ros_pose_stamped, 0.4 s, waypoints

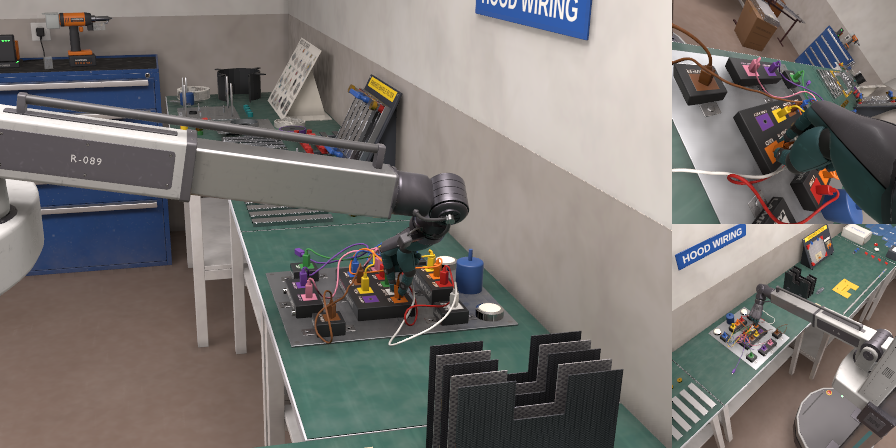R 766 110 56, 8 5 -100, -49 87 0, 0, tips 15 44 122, 15 65 123, 7 33 72, -8 29 64, -17 30 57. Base. Camera 429 -1294 678, 14 93 -33, 99 -15 0
pose: {position: {x: 0.7659, y: 0.1104, z: 0.0563}, orientation: {x: -0.255, y: 0.966, z: 0.013, w: 0.044}}
gripper: {position: 0.0000}
thumb: {thumb_x: 0.0147, thumb_y: 0.0441, thumb_z: 0.1220}
index: {index_x: 0.0153, index_y: 0.0653, index_z: 0.1226}
middle: {middle_x: 0.0065, middle_y: 0.0332, middle_z: 0.0717}
ring: {ring_x: -0.0079, ring_y: 0.0287, ring_z: 0.0641}
little: {little_x: -0.0171, little_y: 0.0305, little_z: 0.0570}
base: {forward: 0.0000, left: 0.0000, turn_left: 0.000}

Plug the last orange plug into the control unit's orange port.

pose: {position: {x: 0.7664, y: 0.1088, z: 0.0479}, orientation: {x: -0.255, y: 0.966, z: 0.011, w: 0.042}}
gripper: {position: 0.0012}
thumb: {thumb_x: 0.0206, thumb_y: 0.0782, thumb_z: 0.1005}
index: {index_x: 0.0224, index_y: 0.0289, index_z: 0.1085}
middle: {middle_x: 0.0068, middle_y: 0.0322, middle_z: 0.0702}
ring: {ring_x: -0.0082, ring_y: 0.0290, ring_z: 0.0636}
little: {little_x: -0.0166, little_y: 0.0309, little_z: 0.0586}
base: {forward: 0.0003, left: 0.0002, turn_left: 0.000}
